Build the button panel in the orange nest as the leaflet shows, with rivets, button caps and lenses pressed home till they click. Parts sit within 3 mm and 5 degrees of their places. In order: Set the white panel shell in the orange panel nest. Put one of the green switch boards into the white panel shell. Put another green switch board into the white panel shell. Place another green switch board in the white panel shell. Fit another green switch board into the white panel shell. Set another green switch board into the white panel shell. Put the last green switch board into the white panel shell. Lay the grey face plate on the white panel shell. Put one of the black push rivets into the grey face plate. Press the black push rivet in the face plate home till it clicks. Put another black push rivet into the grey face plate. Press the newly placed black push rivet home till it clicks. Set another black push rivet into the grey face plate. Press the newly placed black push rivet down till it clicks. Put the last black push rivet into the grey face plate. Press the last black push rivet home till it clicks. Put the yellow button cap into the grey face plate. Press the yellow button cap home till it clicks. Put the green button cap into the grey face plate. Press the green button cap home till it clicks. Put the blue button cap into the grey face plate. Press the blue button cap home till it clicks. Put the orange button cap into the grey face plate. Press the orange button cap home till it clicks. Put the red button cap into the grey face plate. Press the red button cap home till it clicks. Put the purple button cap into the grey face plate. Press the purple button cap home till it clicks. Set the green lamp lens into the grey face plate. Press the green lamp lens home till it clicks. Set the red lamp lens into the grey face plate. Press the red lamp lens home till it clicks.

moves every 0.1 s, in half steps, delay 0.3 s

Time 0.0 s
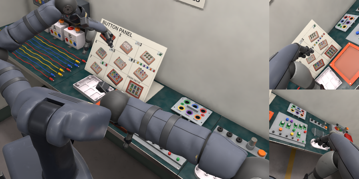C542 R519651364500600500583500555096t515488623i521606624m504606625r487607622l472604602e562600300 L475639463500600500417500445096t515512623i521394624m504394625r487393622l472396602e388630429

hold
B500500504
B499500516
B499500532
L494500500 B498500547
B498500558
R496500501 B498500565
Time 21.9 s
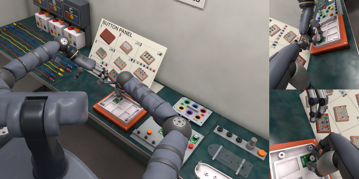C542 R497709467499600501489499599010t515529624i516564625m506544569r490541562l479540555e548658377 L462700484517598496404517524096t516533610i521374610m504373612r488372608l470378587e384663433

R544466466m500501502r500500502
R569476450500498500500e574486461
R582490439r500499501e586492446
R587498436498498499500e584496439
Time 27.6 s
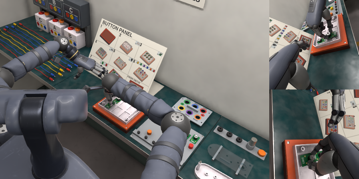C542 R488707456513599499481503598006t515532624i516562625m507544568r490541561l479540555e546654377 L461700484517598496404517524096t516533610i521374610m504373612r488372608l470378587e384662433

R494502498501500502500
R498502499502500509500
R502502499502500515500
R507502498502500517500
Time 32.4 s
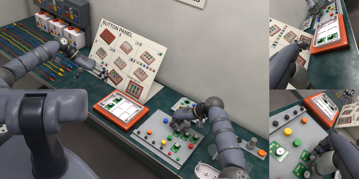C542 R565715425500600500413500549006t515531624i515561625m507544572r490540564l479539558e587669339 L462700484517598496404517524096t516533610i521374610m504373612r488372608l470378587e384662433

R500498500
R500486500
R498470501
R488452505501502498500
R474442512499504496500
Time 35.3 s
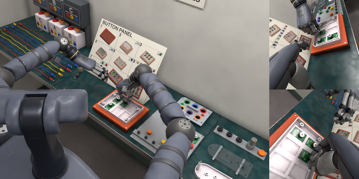C542 R506707460513599499422511562006t515531624i515561625m507544569r490541561l478540555e550659375 L462700484517598496404517524096t516533610i521374610m504373612r488372608l470378587e384662433

R494502498499500502500
R496504499502498509500
R502504499502500515500
R506504500502500517500e518514488
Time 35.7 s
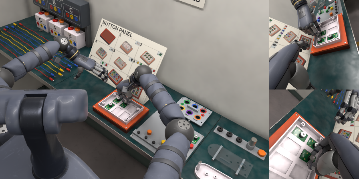C542 R505708460513599498422512561006t515531624i515561625m507544569r490541561l478540555e550660376 L462700484517598496404517524096t516533610i521374610m504373612r488372608l470378587e384662433

R506504500502500517500t500503499i500498499
R506502500t500501500i500499500
Rt500499500i500501500
R502500501499500502500t500497500i500502500
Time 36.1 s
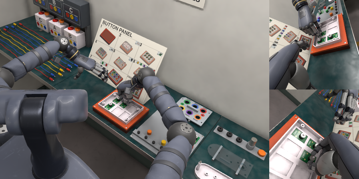C542 R505709460504600499421504561006t515531624i515561625m507544569r490541561l478540555e552663374 L462700484517598496404517524096t516533610i521374610m504373612r488372608l470378587e384662433

Rt500496500i500503500
R500500500500500500500
Ri499503500
R500498500i499503500
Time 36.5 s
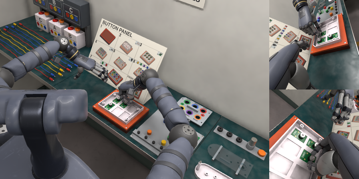C542 R506709460499600499421500561008t515530624i516562625m507544569r490541561l478540555e553664373 L461700484517598496404517524096t516533610i521374610m504373612r488372608l470378587e384662433

R500486500t500501500i499503500
R503472497500502500500t500501500i500502500m500500501r500500501l500500501
R520464480500508500500t501500500m500500502r500500502l500500502
R539464461500514500500t500499500r500499503
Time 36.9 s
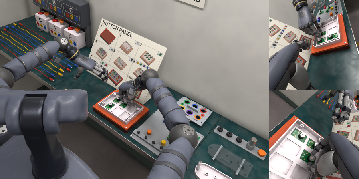C542 R506709460499600499421500561013t515527624i515565625m507544569r490541561l478540555e553664373 L462700484517598496404517524096t516533610i521374610m504373612r488372608l470378587e384662433

R561476441500520500500m499500502r500499503l500500502e585484443
R574492428500522500500m499500502r500500502e593488427
R578498423500522500500m500500502r500500502e586492421
R576498422498522499500m500500502
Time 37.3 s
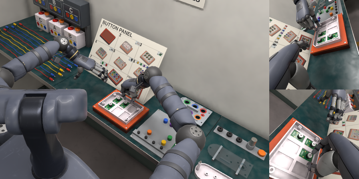C542 R510702456499600500425500566013t515527624i515567625m507544570r490541563l478540557e561661369 L461700484517598496404518524096t516533610i521374610m504373612r488372608l470378587e384662433

R575498424498522499500m500500502l501499501
R575500424500524500500
R575500424500524500500m500500501
R578500423498522499500m500500501e545492404
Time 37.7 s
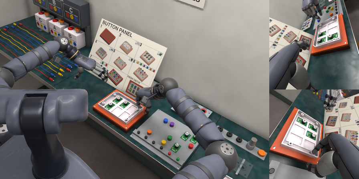C542 R527701439500600500437500578014t515527624i515567625m506544572r490540566l478540558e580659352 L462700484517598496404517524096t516533610i521374610m504373612r488372608l470378587e384662433

R577502425498522499500e537492406
R575504426498522499500e528496406
R569512431498522499500e522502408
R561522439500522500500e515500417
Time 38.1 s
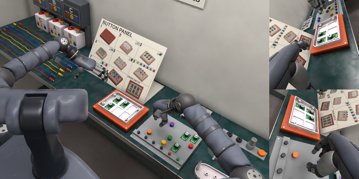C542 R544701422500600500453500588014t515527624i515567625m506544574r490540566l479539559e592658331 L462700484517598496404517524096t516533610i521374610m504373612r488372608l470378587e384662433

R540530459500522500500e506508444
R520528480500520500500e503508472
R508520494498512499500
R502508499
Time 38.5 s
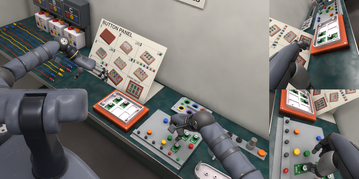C542 R559704407500600500469500595014t515527624i515567625m506543574r490540566l479539559e597658310 L462700484517598496404517524096t516533610i521374610m504373612r488372608l470378587e384662433

R499498502
R498500499500500500500
R500500500
R500502500
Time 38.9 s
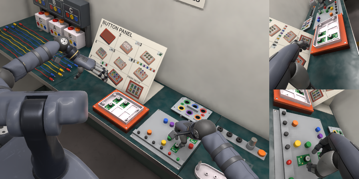C542 R562708404500600500478500598014t515527624i515567625m506543574r490540566l479539559e597659306 L462700484517598496404517524096t516533610i521374610m504373612r488372608l470378587e384663433

R499516504
R501530504t500503500i500497500
R501532502t500504500i500496500
R500526500i500496500
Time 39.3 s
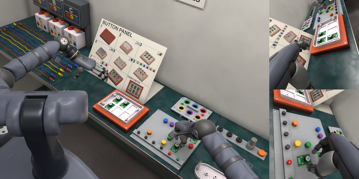C542 R562708404500600500478500598014t515527624i515567625m506543574r490540566l479539559e597659306 L462700484517598496404517524096t516533610i521374610m504373612r488372608l470378587e384663433

R500514500t500503500i500496500
R500506500t500501500i500498500
Rt500503499i500496499m500500498r500500498l500500499
Rt500504499m500500497r500500497l500500498
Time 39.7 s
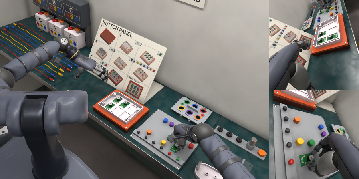C542 R562714405500600500478500598009t515530624i515564625m506544574r490540566l479539559e597662307 L462700484517598496404517524096t516533610i521374610m504373612r488372608l470378587e384663433

Rm500500497l500500497
Rm500500497r500500497
Rm500500497r500501498l500501498
Rr500501498
R500500500
R500488500
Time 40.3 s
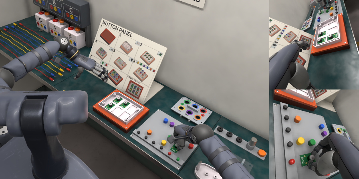C542 R562715405500600500478500598006t515532624i515561625m506544570r490540562l478539556e597662307 L462700484517598496404517524096t516533610i521374610m504373612r488372608l470378587e384663433

R498474499
R490454506501500498500
R478442515501500496500
R452452533499500496500
R430470548499502496500e488480579
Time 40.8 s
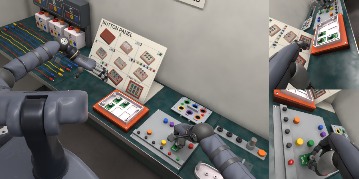C542 R562712405500600500478500598006t515532624i515561625m507544569r490541561l478540555e597661307 L462700484517598496404517524096t516533610i521374610m504373612r488372608l470378587e384663433

R420484556499502496500
R415494557499500496500
R415498557501500496500
R417500557501500496500
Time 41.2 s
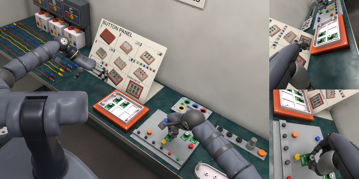C542 R552703412503600500479501598006t515532624i515561625m507544569r490541561l478540555e596657318 L462700484517598496404517524096t516533610i521374610m504373612r488372608l470378587e384663433

R415500557501500496500
R415500557501502496500e446490587
R416500555500502494500e437486585
R416500555e432494580
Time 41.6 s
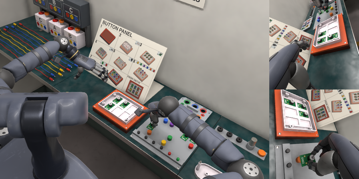C542 R534702424506600499479502598006t515532624i515561625m507544569r490541561l478540555e588656339 L462700484517598496404517524096t516533610i521374610m504373612r488372608l470378587e385663433

R418502555501500496500e430496571
R420502556501500496500
R428508547501500496500
R441516536501500496500
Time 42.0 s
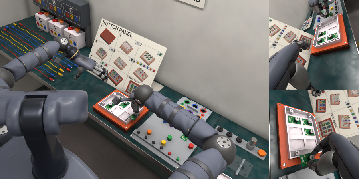C542 R515702437510600498480504598006t515532624i515561625m507544569r490541561l478540555e574655358 L461700484517598496404517524096t516533610i521374610m504373612r488372608l470378587e384663433

R465520522501500496500
R487520509
R498512501
hold
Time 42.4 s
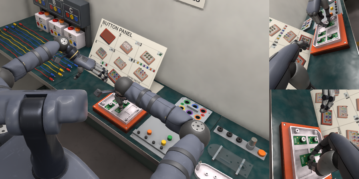C542 R500703447512599498480504598006t515532624i515561625m507544569r490541561l478540555e559655371 L461700484517598496404517524096t516533610i521374610m504373612r488372608l470378587e384662433

hold
hold
R502504501502502501500
R502508499501504502500
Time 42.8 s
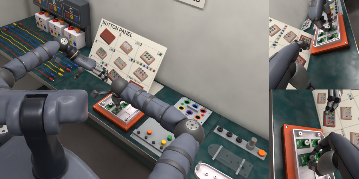C542 R497707449514599498480504598006t515532624i515561625m507544569r490541561l478540555e556656372 L462700484517598496404517524096t516533610i521374610m504373612r488372608l470378587e384662433

R502508499
R500506500
R496502499
R492502498
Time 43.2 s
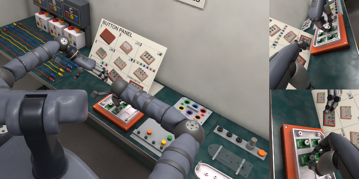C542 R497707449513599499481503598006t515532624i515561625m507544569r490541561l478540555e557657372 L461700484517598496404517524096t516533610i521374610m504373612r488372608l470378587e384662433

R496502499502500507500t501503499m500500499
R504504499502500515500
R506504500501500519500
R506504500502500517500t501502500e520514487
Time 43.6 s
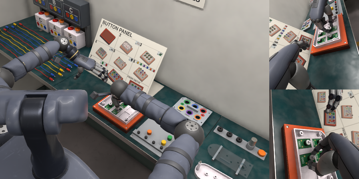C542 R497709449513599499482503598006t515532624i515561625m507544569r490541561l478540555e556658372 L462700484517598496404517524096t516533610i521374610m504373612r488372608l470378587e384662433

R504500499501500511500t500501500i500499500
Rt500499500i500501500
Rt499498500i500502500
Rt500497500i500503500
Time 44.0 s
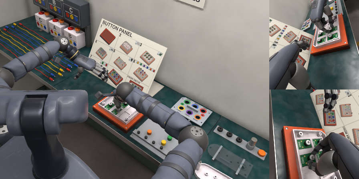C542 R497709449501600501482500598006t515532624i515561625m507544568r490541561l478540555e561661369 L462700484517598496404517524096t516533610i521374610m504373612r488372608l470378587e384663433

hold
Rt500498500
R502498501t500498500i500502500
R500486500
